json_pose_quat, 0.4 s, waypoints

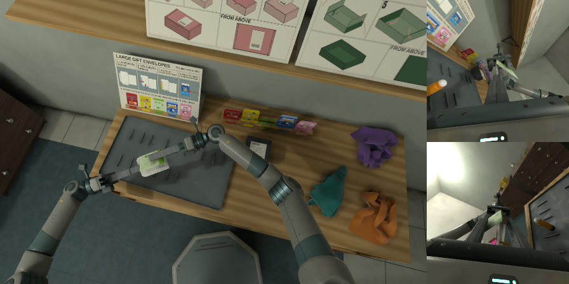R 581 194 247, -21 97 -11, 34 -3 -94, 55. L 549 258 225, 22 -97 11, -34 3 94, 0. Base. Camera 283 6 1131, 35 -5 -93, -12 -99 1
{"right": {"position": [0.581, 0.194, 0.247], "rotation": [0.666, -0.717, -0.199, -0.037], "gripper": 0.055}, "left": {"position": [0.549, 0.258, 0.225], "rotation": [0.716, 0.667, -0.036, 0.202], "gripper": 0.000}, "base": [0.000, 0.000, 0.000]}

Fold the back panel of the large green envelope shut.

{"right": {"position": [0.574, 0.161, 0.236], "rotation": [0.667, -0.716, -0.202, -0.034], "gripper": 0.015}, "left": {"position": [0.550, 0.258, 0.225]}}
